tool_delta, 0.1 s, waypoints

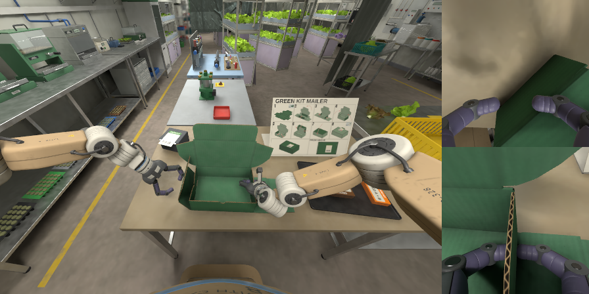R 134 588 379, -10 66 75, 99 9 5, 0, tips 0 -7 129, 0 8 130. L -179 536 324, 54 84 2, 60 -40 70, 36, tips 0 27 130, 0 -26 131. Base. Head 0 44. Camera 595, 0 70 72, 100 0 0

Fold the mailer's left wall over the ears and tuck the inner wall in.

R495500503500503500500t500510493i500482488 L481527505498508528501t500500500i500501500 B501500500 E499500
